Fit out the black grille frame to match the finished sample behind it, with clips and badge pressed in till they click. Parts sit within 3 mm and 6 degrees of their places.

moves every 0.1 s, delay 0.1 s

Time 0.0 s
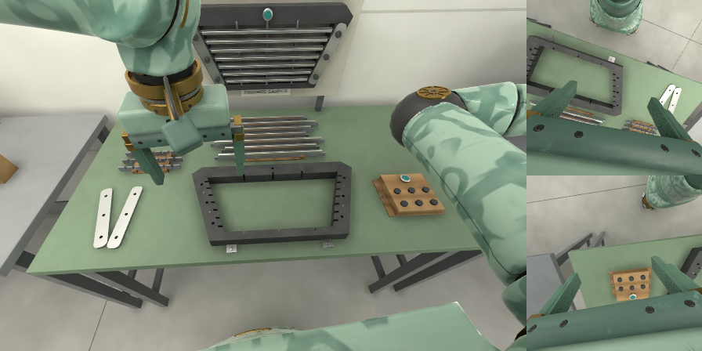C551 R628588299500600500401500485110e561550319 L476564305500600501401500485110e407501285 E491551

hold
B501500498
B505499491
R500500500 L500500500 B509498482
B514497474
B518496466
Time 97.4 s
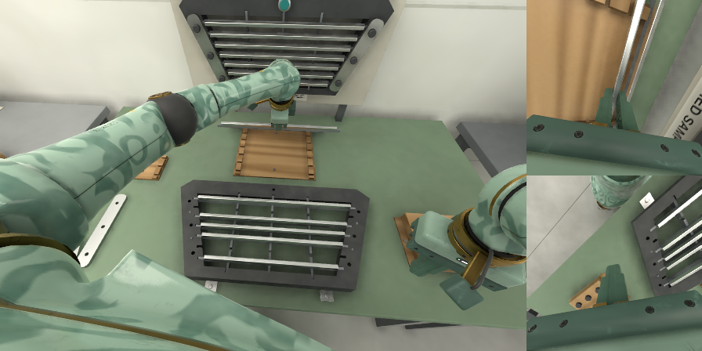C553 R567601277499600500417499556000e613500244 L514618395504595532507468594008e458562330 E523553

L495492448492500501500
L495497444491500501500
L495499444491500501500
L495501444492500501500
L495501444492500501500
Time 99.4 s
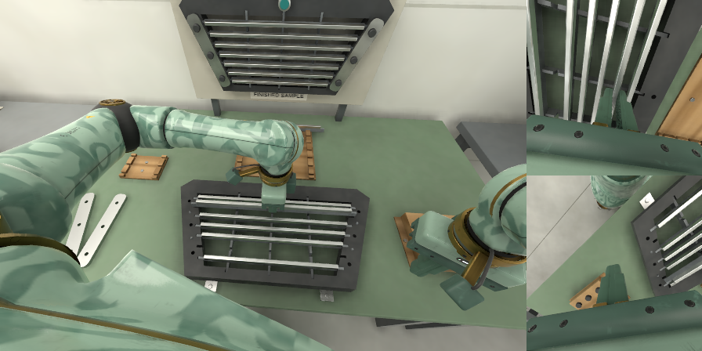C553 R567601277499600501417499556000e613499244 L507621319501600498507502600008e434565330 E523553

L502504500
L500503499
L499502500
L498502500
L498502500
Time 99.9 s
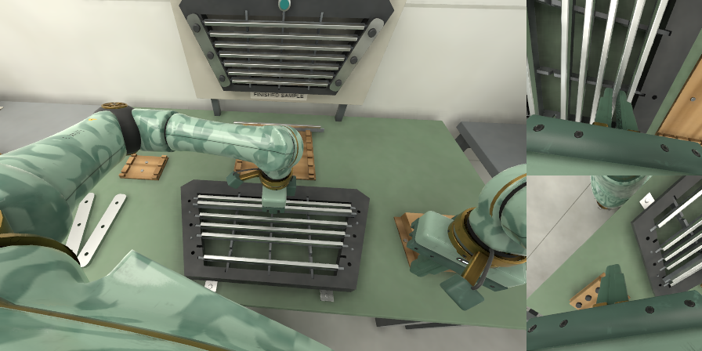C553 R567601277499600501417499556000e613499244 L507622319502600500508499600008e434567329 E523553

L499503499501500501500
L500504499
L500504500500500501500
L500505500
L500505499
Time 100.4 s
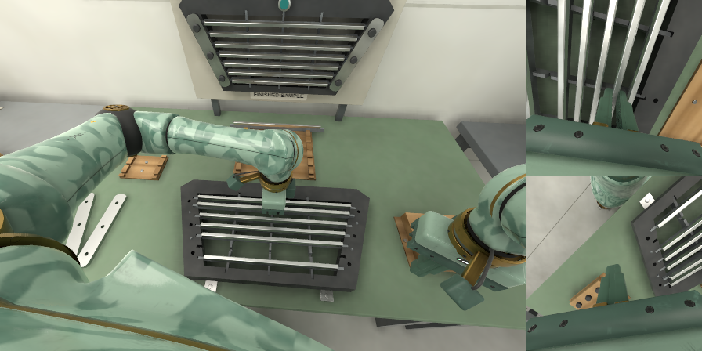C553 R567601277499600501417499556000e612499244 L507624319501600501508499600008e434567329 E523553

L500506499
L500506499
L500505500
L500507500
L500508500
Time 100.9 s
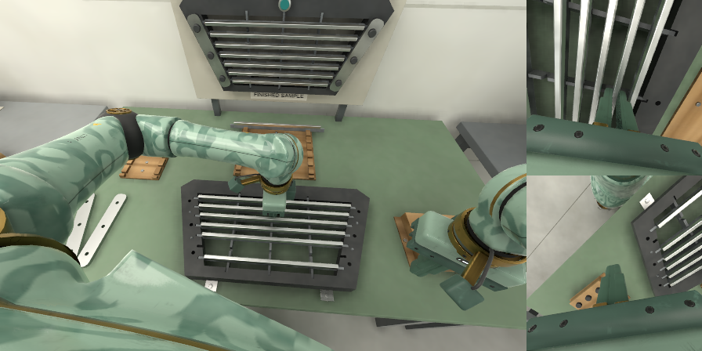C553 R567601278499600501417499556000e613499245 L507626319501600501508499600008e435569329 E523553

L500500500
hold
hold
hold
hold
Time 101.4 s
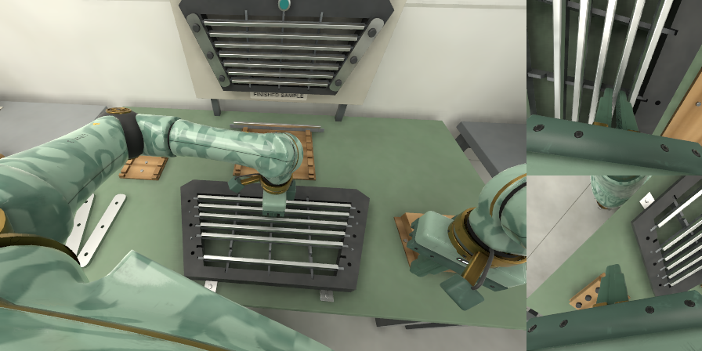C553 R567601277499600501417499556000e613499244 L507626319501600501508499600008e434569329 E523553

hold
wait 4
L500500500500500500510
L500500500500500500507
hold
hold
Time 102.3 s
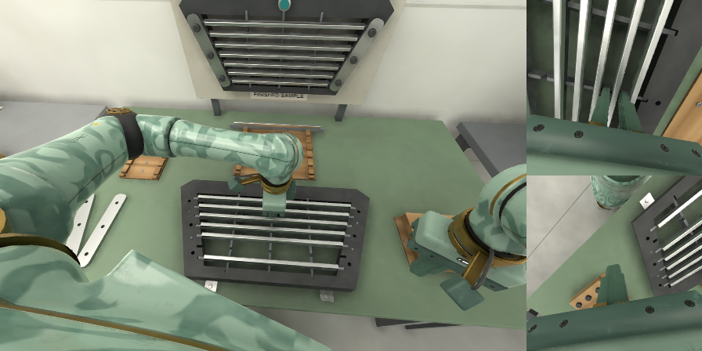C553 R567601277499600501417499556000e613499244 L507627319501600501508499600015e434569328 E523553

L500495499
L500485499
L500478503501500500500
L501477512503500500500
L501483523505500500500
L502491537507500500500
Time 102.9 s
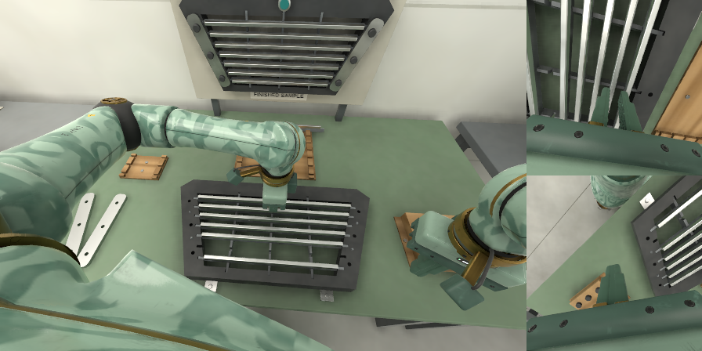C553 R567601277499600501417499556000e613499244 L507619321501600503508497600015e435564331 E523553

L503497548509500499512
L504500555511500499500
L504500558512500499500
L504499559512500499500
L504499558512500499500
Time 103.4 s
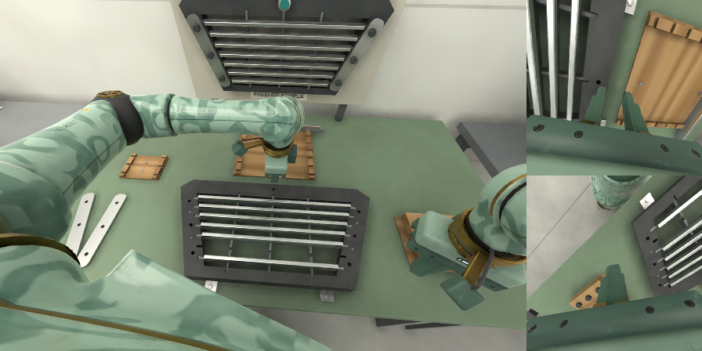C553 R567601277499600501417499556000e613499244 L509617345502598518508482598027e435562331 E523553

L504499559513500499500
L504498558513500498500
L504498558513500498500
L504498558512500499500
L504498556512501499500
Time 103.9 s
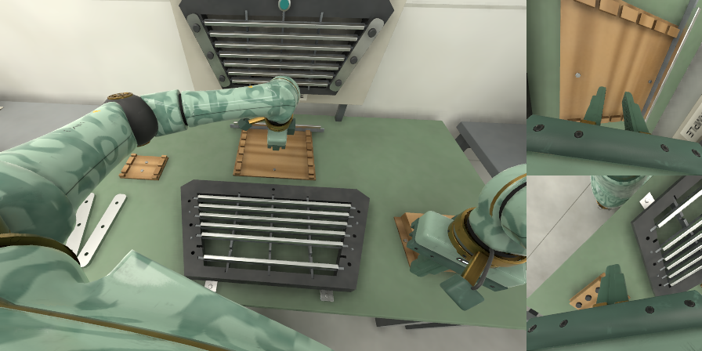C553 R567601277499600501417499556000e613499244 L511616375504593538506462592027e440563331 E523553

L504500552512501499500
L503505544510500499500
L502510535507500499500
L502516526502500499500
L501516517
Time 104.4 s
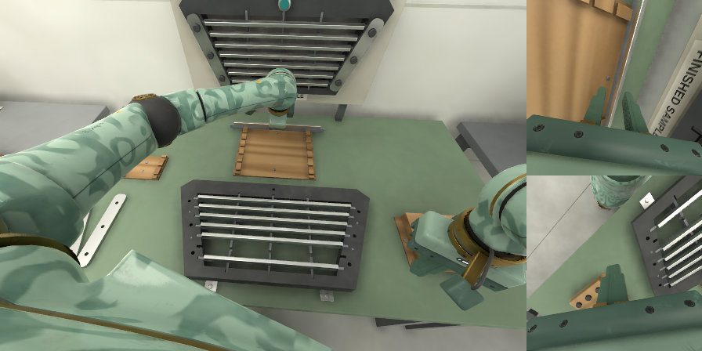C553 R567601277499600501417499556000e612499244 L513618400505585552506448585027e451563331 E523553

L501509507
L500503501500501500500
hold
hold
L501506504502500499500
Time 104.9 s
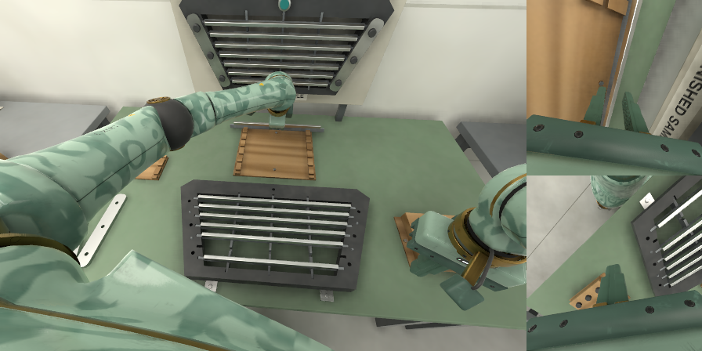C553 R567601277499600501417499556000e613499244 L514622405505586551507449586027e456564330 E523553

L501512508503500499500
L501515510
L501514509
L501509506
L500504502
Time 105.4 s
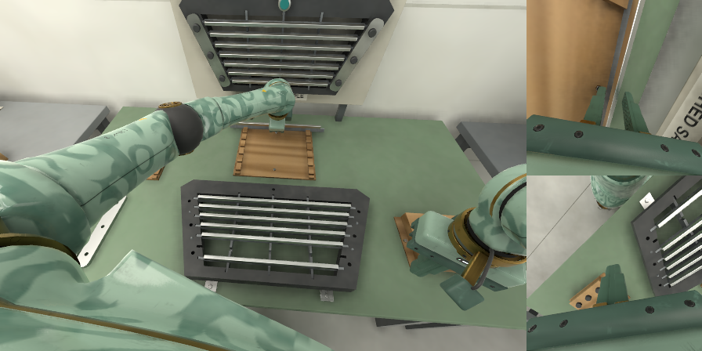C553 R567601277499600501417499556000e612499244 L514629409506585553506447584027e463566328 E523553

hold
hold
L500499500
L500499500500500500473
hold
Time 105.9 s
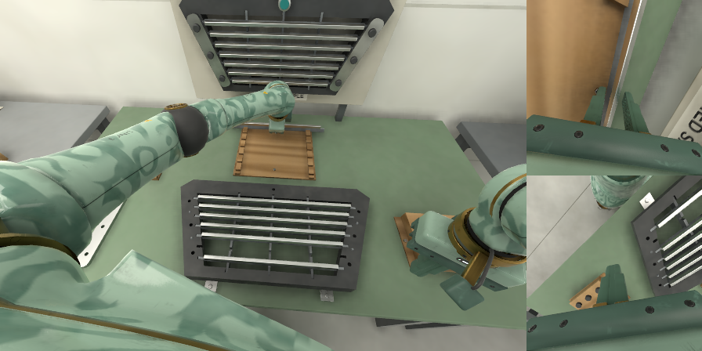C553 R567601277499600501417499556000e613499244 L514629409506584553506446584027e463566328 E523553

hold
hold
L500497502
L499488501
L499476497
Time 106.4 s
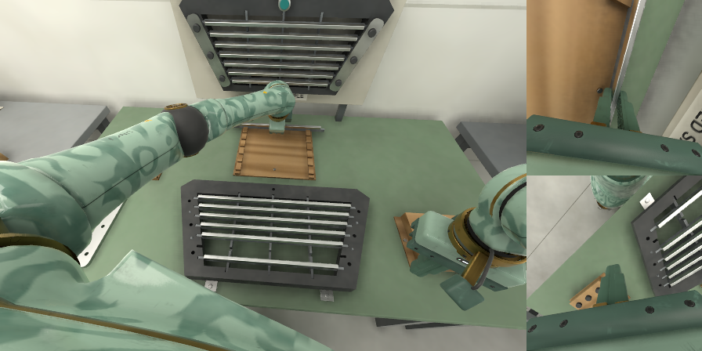C553 R567601277499600501417499556000e612499244 L514628408505585552507448585010e462566328 E523553

L499465489
L498464476
L497472464497500500500e467493506
L496484455494500501500
L496494449492499501500
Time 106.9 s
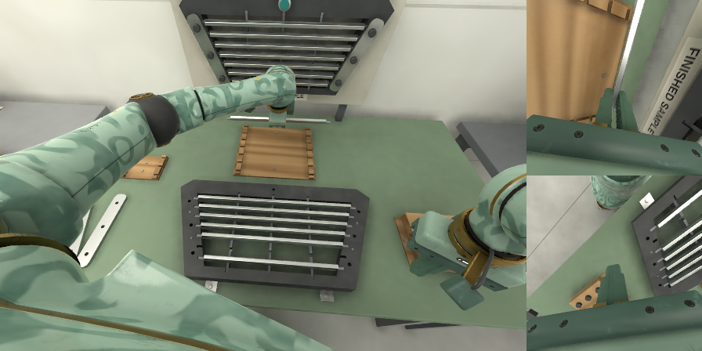C553 R567601277499600501417499556000e613500244 L513614397506585552507448585008e449563331 E523553

L496499445490499501500
L496501443490500501500
L495501444490500501500
L495501442490500501500
L496501442490500501500
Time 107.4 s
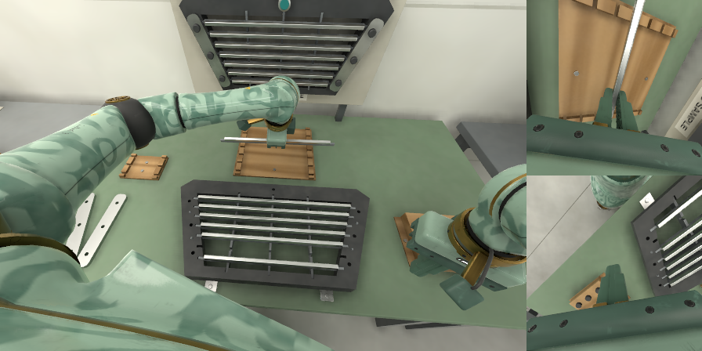C553 R567601277499600500417499556000e613500244 L511614369505592538507462592008e438564331 E523553

L496501443490500502500
L495500443490500502500
L495500443490500501500
L496500443491500501500
L496500443491500501500
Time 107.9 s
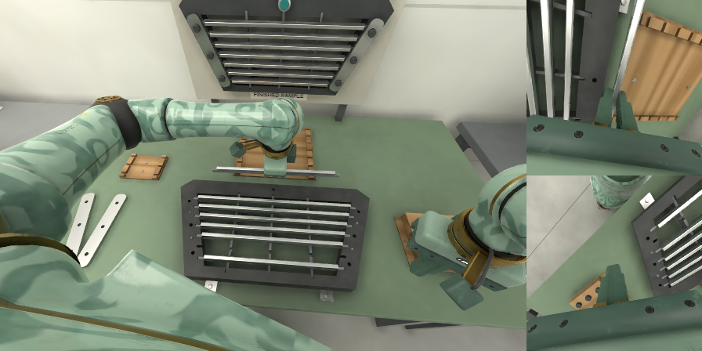C553 R567601277499600501417499556000e613500245 L508615340504597523507477597008e434564330 E523553

L496499442490500501500
L496500442490500501500
L495500443490500501500
L496500446491500501500
L496502450491500501500
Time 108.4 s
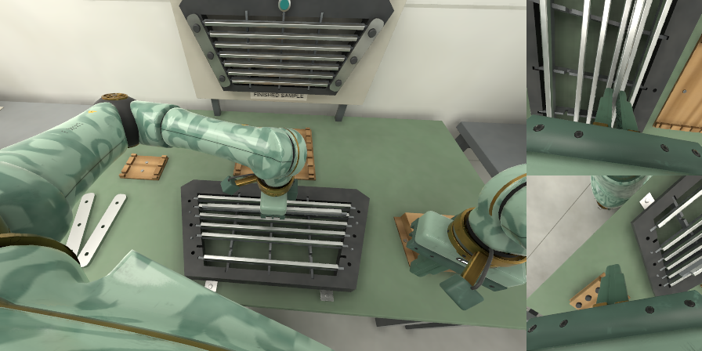C553 R567601277499600501417499556000e613500245 L506615311502600507507492599008e436563331 E523553

L497505456
L497509463
L498511476498500500500
L499512488496500500500
L499508495
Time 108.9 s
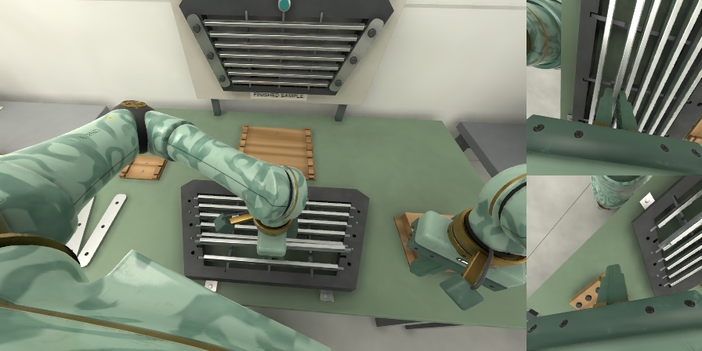C553 R567601277499600501417499556000e612500245 L505620294501600500507500600008e441566330 E523553

hold
hold
hold
L500500500500500503500
L500501501500500504500
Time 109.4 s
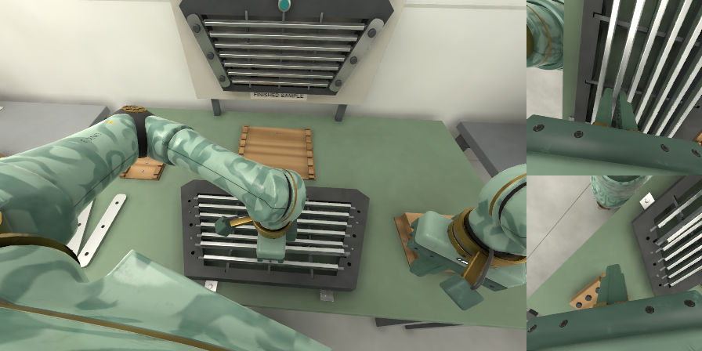C553 R567601277499600501417499556000e613499245 L504621293501600498507502600008e440568329 E523553

L500501500500500503500
hold
hold
L500499500
hold
L501501500502501499500
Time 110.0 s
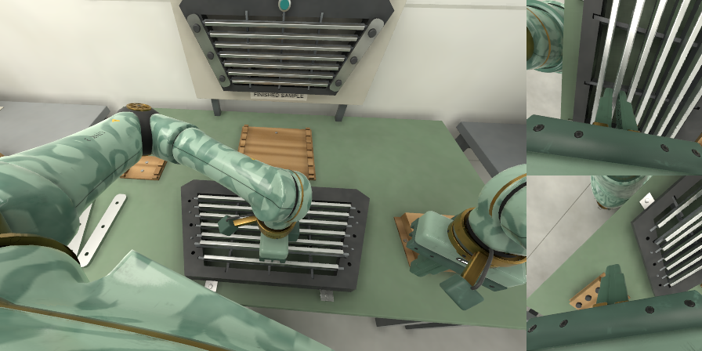C553 R567601277499600501417499556000e613499245 L505622293497600498507502600008e443567330 E523553

L501503500503501498500
L501503500e498508497
L500503500501500499500e498507497
L498502500
L497501500
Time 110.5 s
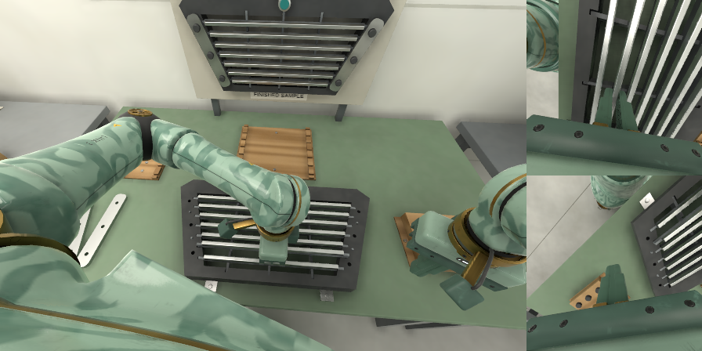C553 R567601277499600501417499556000e613499244 L505623293499600501508499600008e442570329 E523553

L498502500500500501500
L500504500500500503500
L500505499
L500505499
L500505499
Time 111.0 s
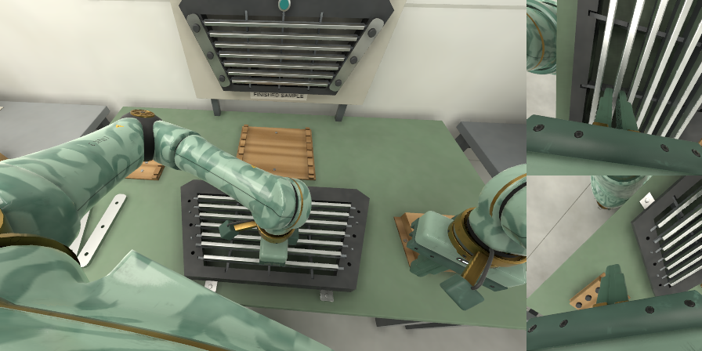C553 R567601277499600501417499556000e612499244 L504625293497600501508499600008e443570329 E523553

L500505500
L501505500
L500505500
L500506499
L499507499
